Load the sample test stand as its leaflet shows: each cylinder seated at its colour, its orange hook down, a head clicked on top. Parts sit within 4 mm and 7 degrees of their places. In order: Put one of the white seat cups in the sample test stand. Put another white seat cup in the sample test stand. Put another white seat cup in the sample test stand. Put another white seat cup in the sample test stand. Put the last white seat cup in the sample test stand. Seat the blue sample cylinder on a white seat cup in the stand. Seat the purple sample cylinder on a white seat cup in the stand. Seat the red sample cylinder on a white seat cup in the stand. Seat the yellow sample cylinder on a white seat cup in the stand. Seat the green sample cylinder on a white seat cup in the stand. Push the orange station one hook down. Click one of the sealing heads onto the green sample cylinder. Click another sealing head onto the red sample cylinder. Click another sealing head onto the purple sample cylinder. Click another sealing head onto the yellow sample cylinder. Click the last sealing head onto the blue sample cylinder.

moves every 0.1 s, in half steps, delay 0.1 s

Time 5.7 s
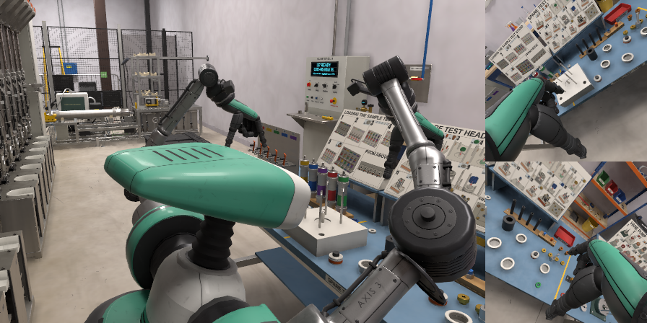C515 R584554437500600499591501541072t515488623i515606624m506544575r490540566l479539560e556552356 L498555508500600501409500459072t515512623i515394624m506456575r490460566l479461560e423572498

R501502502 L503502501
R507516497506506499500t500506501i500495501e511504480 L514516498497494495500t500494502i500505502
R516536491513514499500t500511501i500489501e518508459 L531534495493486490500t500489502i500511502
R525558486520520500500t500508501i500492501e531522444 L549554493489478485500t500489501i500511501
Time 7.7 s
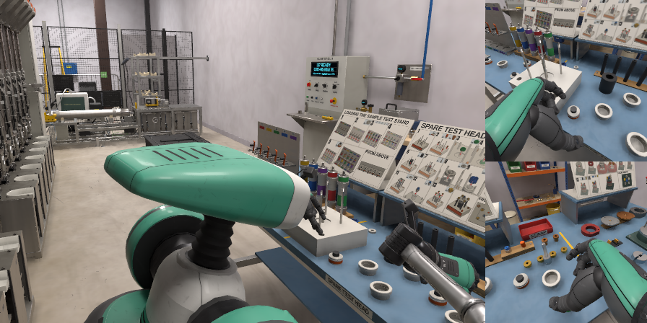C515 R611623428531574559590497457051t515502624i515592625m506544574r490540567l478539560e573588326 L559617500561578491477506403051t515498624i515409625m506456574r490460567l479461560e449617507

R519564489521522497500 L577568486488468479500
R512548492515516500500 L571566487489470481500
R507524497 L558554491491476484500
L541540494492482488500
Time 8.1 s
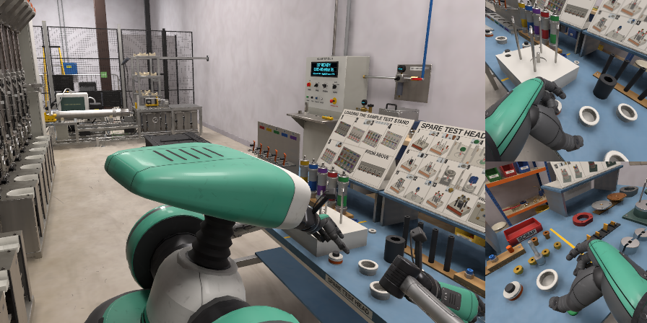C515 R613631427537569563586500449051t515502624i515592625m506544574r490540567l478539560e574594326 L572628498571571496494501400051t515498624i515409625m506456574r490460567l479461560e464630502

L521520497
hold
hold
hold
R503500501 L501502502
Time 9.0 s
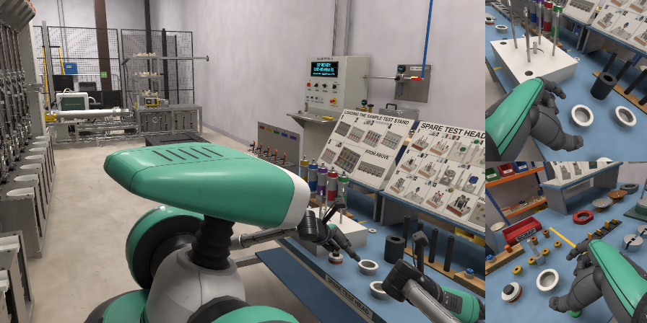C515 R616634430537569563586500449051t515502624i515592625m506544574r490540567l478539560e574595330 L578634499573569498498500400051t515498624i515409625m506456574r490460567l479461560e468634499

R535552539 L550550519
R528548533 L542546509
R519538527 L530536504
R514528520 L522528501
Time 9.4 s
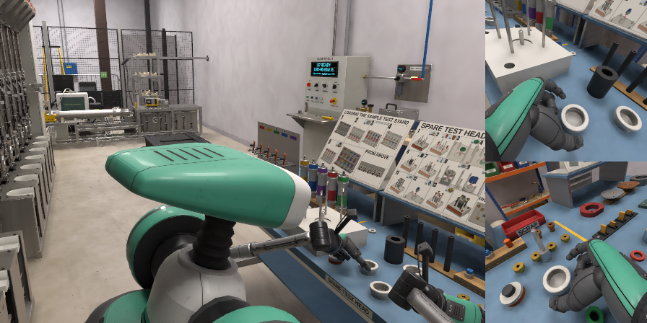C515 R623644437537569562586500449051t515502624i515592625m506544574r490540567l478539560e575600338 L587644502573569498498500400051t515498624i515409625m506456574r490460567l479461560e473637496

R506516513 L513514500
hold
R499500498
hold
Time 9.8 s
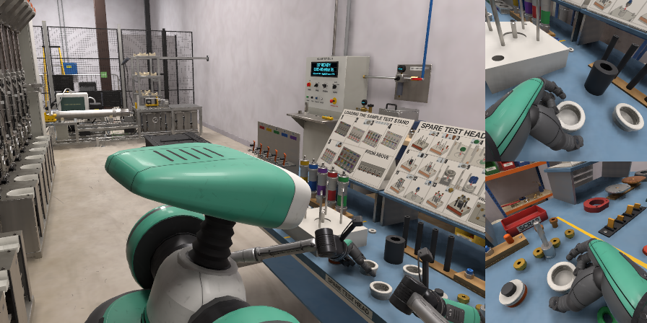C515 R624647439537569563586500449051t515502624i515592625m506544574r490540567l478539560e575601340 L590647502573569498498500400051t515498624i515409625m506456574r490460567l479461560e474638495

hold
hold
Rt500503500i500496500 Lt500496500i500505500
Rt500509500i500490500 Lt500491500i500510500
Rt500512500i500487500 Lt500487500i500514500
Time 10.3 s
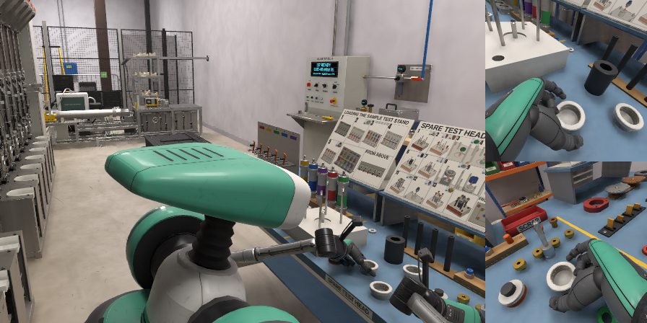C515 R624647439537569563586500449045t515505624i515587625m506544574r490540567l478539560e575601339 L590646502573569498498500400044t515495624i515414625m506456574r490460567l479461560e474638495

Rt500512500i500487500 Lt500488500i500513500
Rt500511500i500488500 Lt500489500i500512500
Rt500502500i500497500r500500499l500500499 Lt500498500i500503500r500500499
Rt501508499i501491499m500500497r500500497l500500498 Lt500491499i501509499m500500497r500500497l500500498
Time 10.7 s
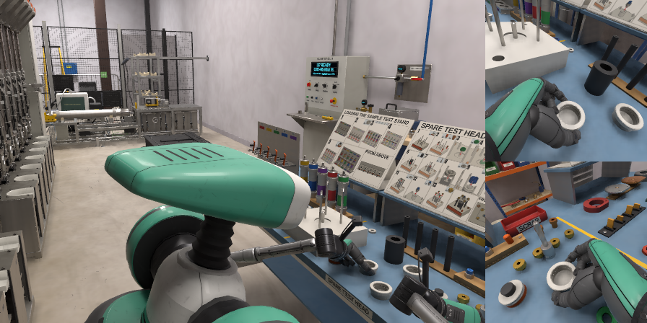C515 R624647439537569563586500449036t515511625i515580626m506544574r490540566l478539560e575601339 L590646502573569498498500400035t515489625i515421626m506456574r490460566l479461560e474638495

Rt501515498i502485498l501500497 Lt501485498i502515498l501500497
Rt500516498i501485498m500500497r500500497 Lm500500497r500500497
Rt500518498i501483498m500500497r500500497l501501497 Lt501483498i501517497m500500497r500500497l501499497
R500494500m500500497r500500497 L500494500m500500497r500500497e500494504
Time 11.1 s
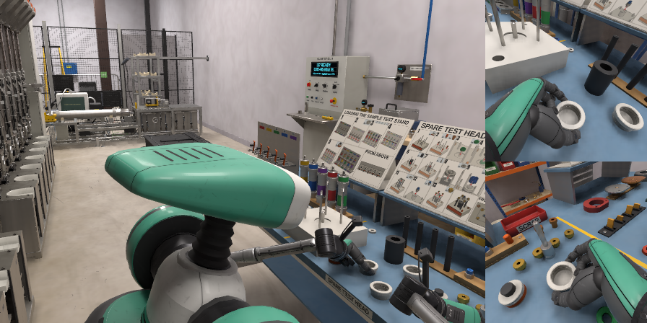C515 R624647439537569563586500449034t515512624i515579625m506544570r490540562l479540556e575601339 L590646502573569498498500400034t515488624i515421625m506456570r490460562l479460556e474638495

R498470501t501517498m500500497r500500497l500500498 L500474500m500500497r500500497l500500498e503488507
R496442500502502499500m501500497r500500497l500500498 L494450501499498498500m500500497r500500497l500500498e506482508
R485412500502508499500 L477428508499496498500e501478513
R472398502500514500500m500500497r500501497l500501498 L458418515500492500500m500500497r500499497l500499498e493474519
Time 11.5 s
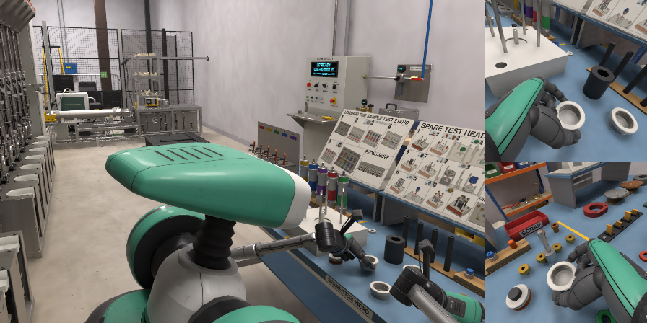C515 R623635439540568562584500446034t515512624i515579626m507544566r490540559l479540553e575597339 L587636503573568500500500400034t515488624i515421625m506456566r490460559l479460554e475635497

R460388505500518500500 L440418523501488502500e480472523
R455386507500522500500m500500497l500501498 L429424528500486500500m500500497l500499498e470472525
R452384506500524500500m500501498r499501499 L418432533500486500500e454472525
R452386506498524501500 L413442536500484500500m500499498r499499499e445472525
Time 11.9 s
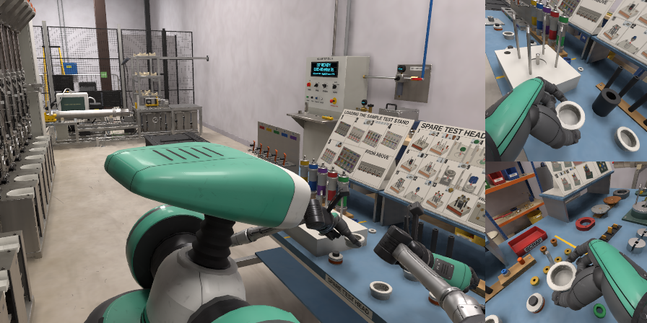C515 R616616440547568556576500436034t515512624i515579626m506544563r490541557l478541551e574587345 L575623508573568506508500400034t515488624i515421625m506456563r490459557l478459552e469630501

R454382506500524500500e479430549 L407448538500484500500e437468525
R455386507500524500500r500502499l500501499e467408548 L403458538501484502500e427464523
R457386507500524500500e453392546 L402466541501484502500r500498499
R459388506498524501500e442392542 L406470539500486500500
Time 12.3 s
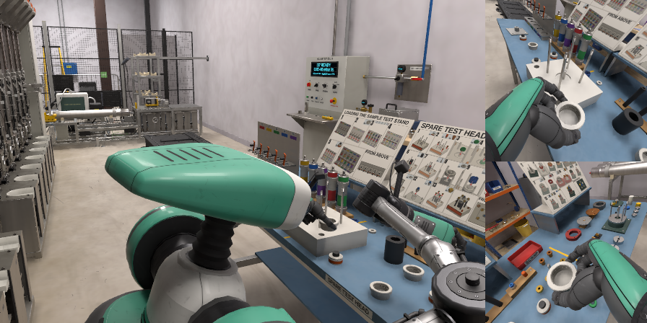C515 R607590441557568547563500423035t515512624i515578626m506545563r490543556l478542551e567570354 L554614518572568515520500402034t515488624i515421625m506455562r490457556l478458551e454623506

R466408502498520501500e446416531 L422478531500488500500
R475430503500514500500e457442526 L444484521500492500500
R489464501e475470514 L472492511
L491496504501498502500
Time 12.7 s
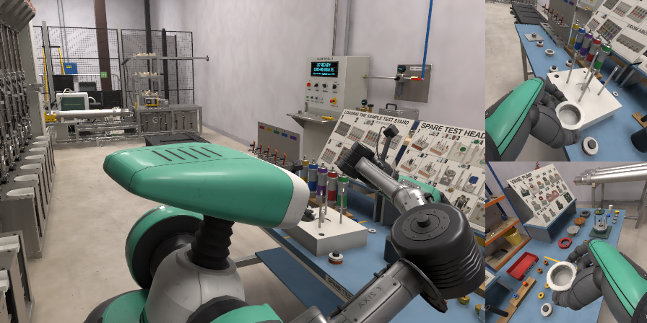C515 R602578441560568541556500417035t515512624i515578626m506545563r490543556l478542550e559557359 L544611521572567518524500403034t515488624i515421625m506455562r490457556l478458551e441615507

R502500499
hold
hold
hold
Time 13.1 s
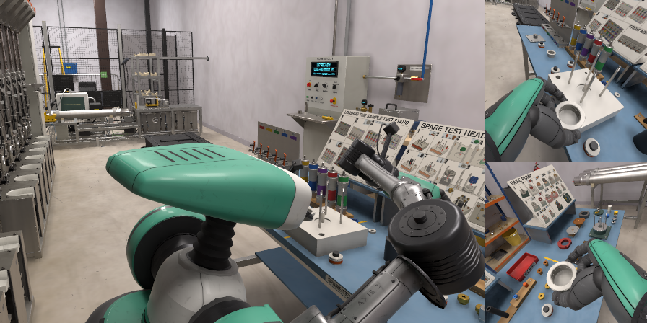C515 R602578441560568542557500418035t515512624i515578626m506545563r490543556l478542550e559557359 L544611522571568518525500403034t515488624i515421625m506455562r490457556l478458551e441615507

hold
R501498497
L499498498
hold
hold
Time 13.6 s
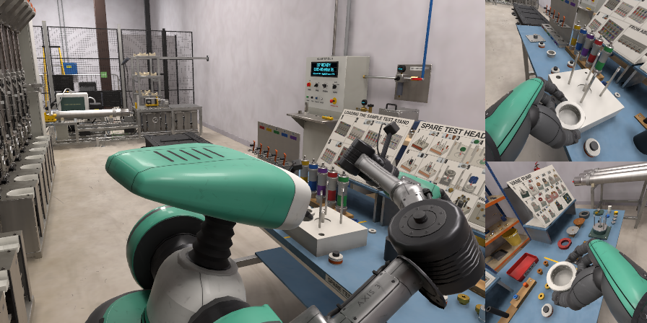C515 R603578441560568542557500418035t515512624i515578626m506545563r490543556l478542550e559557359 L544611521571568518525500403034t515488624i515421625m506455562r490457556l478458551e441615507

hold
hold
B500502500
B501506501
B502512502
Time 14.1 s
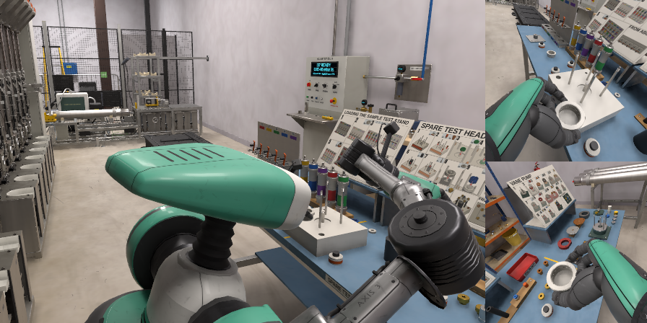C515 R602578441560568542557500418035t515512624i515578626m506545563r490543556l478542550e558557360 L544611522571568519525501403034t515488624i515421625m506455562r490457556l478458551e441615508

B503518503
B504523504
B505528504
B506533505
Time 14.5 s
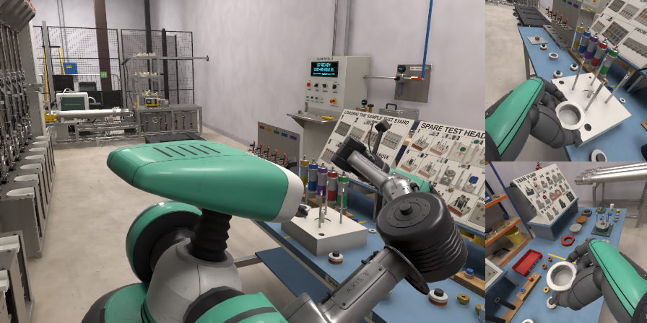C515 R599578453560568542558500418035t515512624i515578626m506545563r490543556l478542550e556557369 L539611533571568519526501403034t515488624i515421625m506455562r490457556l478458551e438615516

B507538506
B508542507
B508547507
B509551508
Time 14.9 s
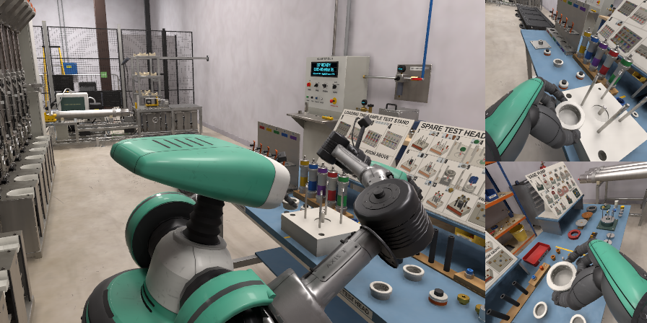C515 R594578470559568543559500419035t515512624i515578626m506545563r490543556l478542550e552557387 L533611549570568521528501404034t515488624i515421625m506455562r490457556l478458551e431615532

B509555508
B510559509
B511563510
B512566511
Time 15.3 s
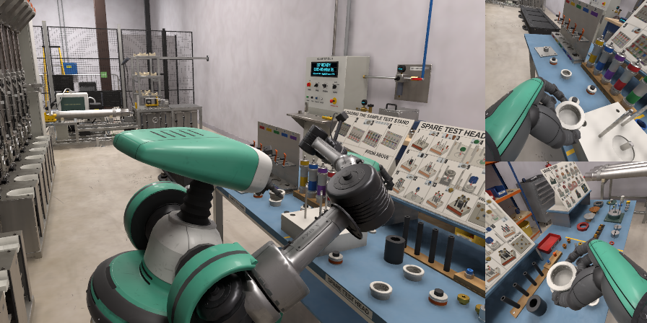C515 R584578500558568545561500421035t515512624i515578626m506545563r490543556l478542550e546557413 L521611577570568523530501405034t515488624i515421625m506455562r490457556l478458551e421615554

Lt500483498 B512568510
B512571510
R497498499 B512573511
B512576512
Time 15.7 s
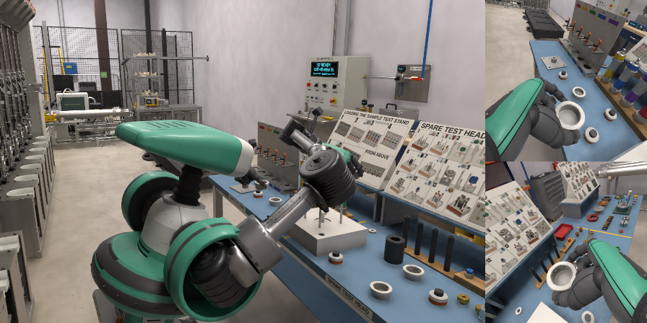C515 R573578532556568547564500423035t515512624i515578626m506545563r490543556l478542550e537557443 L508611607569568525533500406034t514488624i515421625m506455562r490457556l478458551e408615581

B513577512
B514578512
B514579513
B513580513
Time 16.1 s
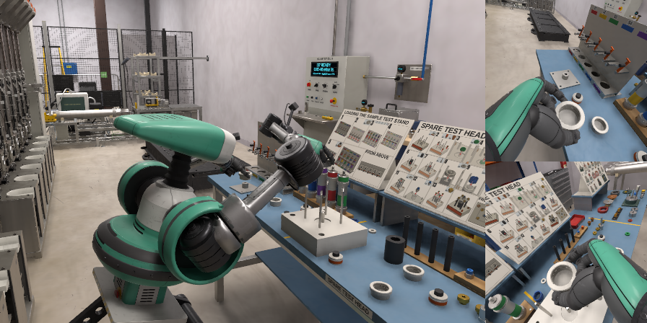C515 R561578562555568548566500425035t515512624i515578626m506545563r490543556l478542550e527557476 L494611636568568527536500407034t514488624i515421625m506455562r490457556l478458551e393615609

B513580512
B513579512
B514579512
B513578512
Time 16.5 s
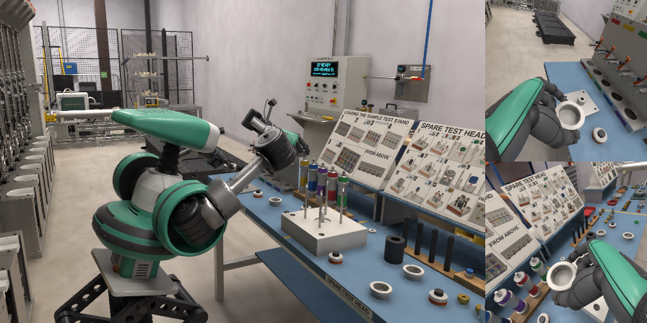C515 R546578597553568550568500427035t515512624i515578626m506545563r490543556l478542550e515557510 L476611668567568529539500408034t514488624i515421625m506455562r490457556l478458551e377615638

B513577512
B513575512
B513573511
B512570511
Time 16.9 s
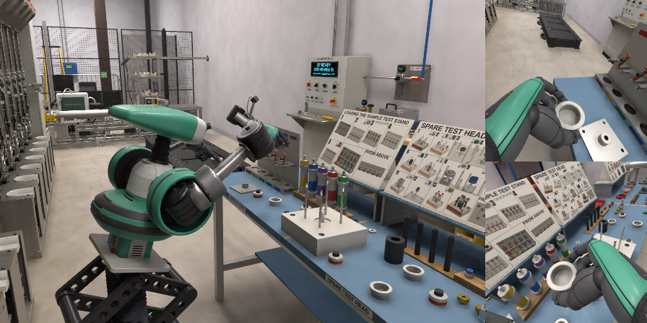C515 R529578634551568552571500430035t515512624i515578626m506545563r490543556l478542550e503557541 L456611702566568531543500409034t514488624i515421625m506455562r490457556l478458551e360615665

B511567511
B511565510
B511562509
Rt503518498 B510558509
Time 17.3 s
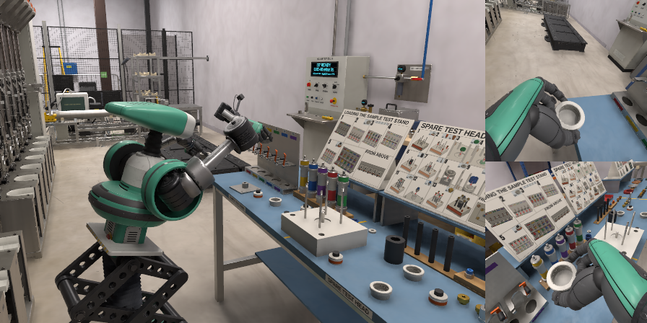C515 R517578657550568553573500431035t515512624i515578626m506545563r490543556l478542550e491557568 L442611724565568533545500411034t514488624i515421625m506455562r490457556l478458551e345615688

B509554509
B508550508
B508546507
B507541506
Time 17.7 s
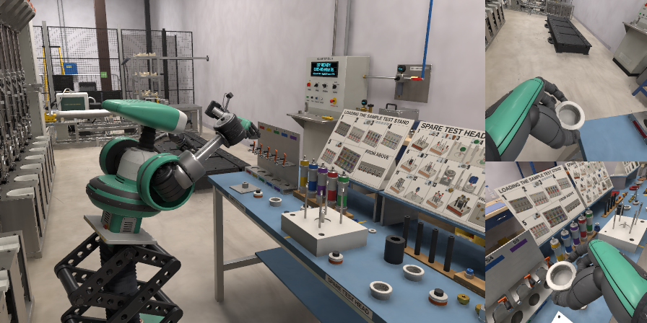C515 R505578679549568554574500433035t516512624i515578626m506545563r490543556l478542550e481557589 L429611744565568534547500412034t514488624i515421625m506455562r490457556l478458551e333615705

Rt500517498i502484497 B507536505
B506531505
B505527504
B504522503
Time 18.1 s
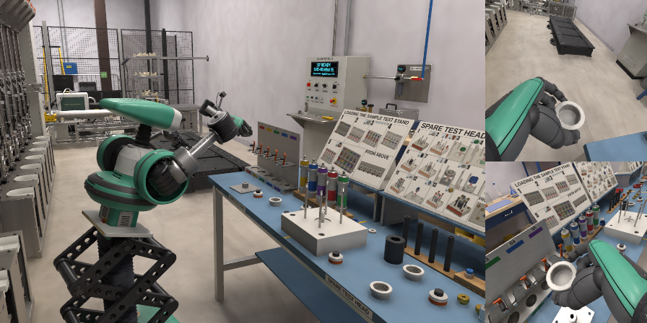C515 R497578694548568555575500434034t515512624i515578625m506545563r490543556l478542550e475557602 L420611757564568535548500412034t514488624i515421625m506455562r490457556l478458551e325615717

Lt502483498 B503516503
B502510502
B501505501
hold
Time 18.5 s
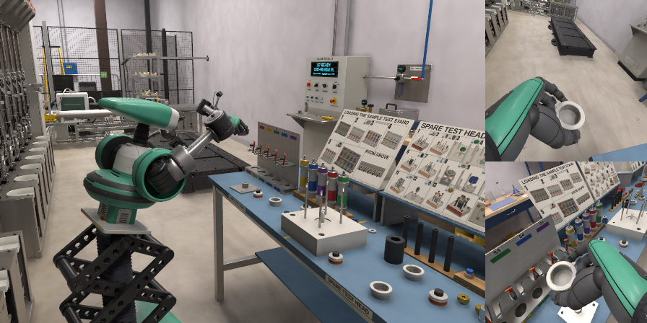C515 R495578698548568555575500434034t515512624i515578625m506545563r490543556l478542550e473557607 L418611761564568536548500413034t515488624i515421625m506455562r490457556l478458551e322615721

hold
hold
hold
R484504483500502500500e498488490
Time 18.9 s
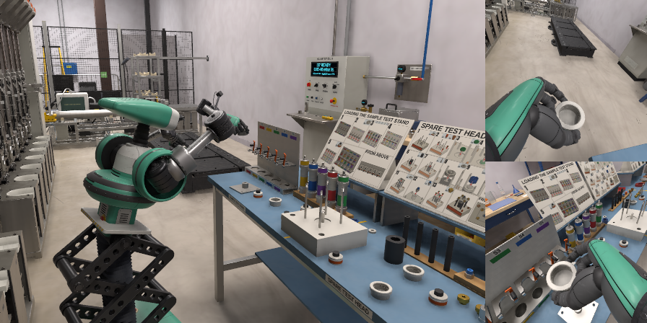C515 R495578697548568555576500435034t515512624i515578625m506545563r490543556l478542550e473557607 L418611761564568536549500413034t515488624i515421625m506455562r490457556l478458551e322615721

R473512466500506500500e494476478
R485538452500510500500e496472471
R511566451500512500500e512492473
R538586458500514500500e518504476
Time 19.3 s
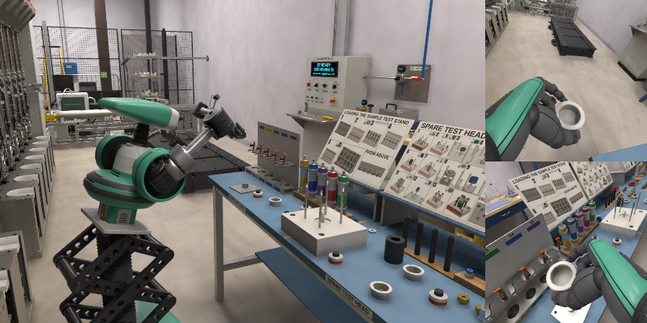C515 R493587688552568552571500430034t515512624i515578625m506545563r490543556l478542550e473553602 L417611761564568536548500413034t515488624i515421625m506455562r490457556l478458551e322615721

R554590469498512501500e517510485
R562588478498510501500e519520493
R565586483499510503500e525530497
R567586487501510502500
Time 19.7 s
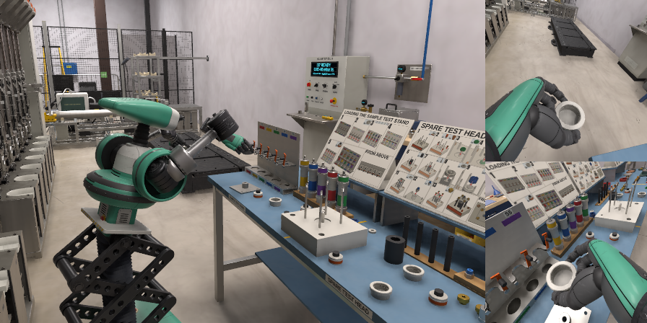C515 R506605684555568548565500424034t515512624i515578625m506545563r490543556l478542550e478557600 L418611761564568536548500413034t515488624i515421625m506455562r490457556l478458551e322615721

R567584491500510500500
R569586497500510500500
R569586501500510500500e522558519
R568584504500512500500e519560522
